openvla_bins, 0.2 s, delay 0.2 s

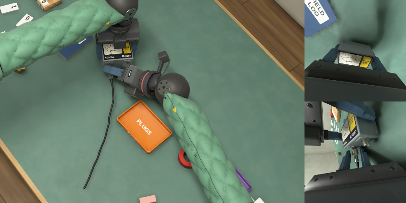R -113 -82 1313, -79 -26 56, 50 28 82, 28. L -103 -140 1346, -12 49 86, 98 -10 19, 85. Camera 1184, 13 -43 -89

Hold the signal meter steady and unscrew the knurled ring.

126 128 128 134 166 110 0 128 128 128 128 128 128 174
